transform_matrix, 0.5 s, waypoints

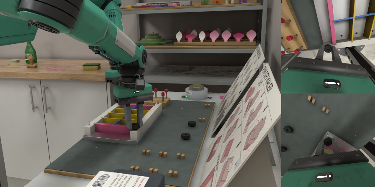R 490 61 897, 0 0 -100, -73 -68 0, 26. L 333 341 896, 1 1 -100, -34 -94 -1, 26. Base. Camera 800 -799 1231, -31 92 -25, 95 31 -4
right matrix: 0.682 -0.731 -0.001 0.490 -0.731 -0.682 -0.002 0.061 0.001 0.002 -1.000 0.897; gripper: 0.026
left matrix: 0.942 -0.337 0.007 0.333 -0.337 -0.942 0.006 0.341 0.005 -0.008 -1.000 0.896; gripper: 0.026
base: 0.000 0.000 0.000

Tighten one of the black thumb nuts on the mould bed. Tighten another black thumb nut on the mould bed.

right matrix: -0.244 -0.970 -0.001 0.490 -0.970 0.244 -0.002 0.061 0.002 0.001 -1.000 0.897; gripper: 0.000
left matrix: 0.228 -0.974 0.002 0.334 -0.974 -0.228 0.005 0.341 -0.004 -0.003 -1.000 0.896; gripper: 0.000
base: 0.000 -0.001 0.000
